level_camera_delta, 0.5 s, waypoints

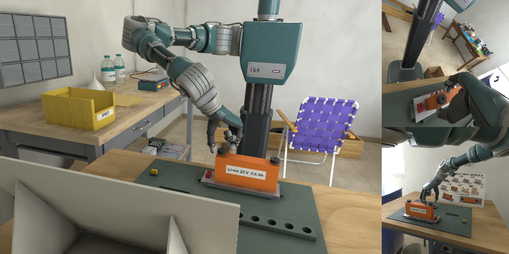R 100 307 671, 0 100 -1, 89 0 46, 42, tips 15 18 124, 24 75 125, 7 76 125, -10 40 66, -22 39 60. Base. Camera 1250, 1 35 94, 100 -4 0

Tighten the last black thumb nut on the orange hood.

R499500501501374501501t500500500i500500500m500500500r500500499l500500500 B500500500
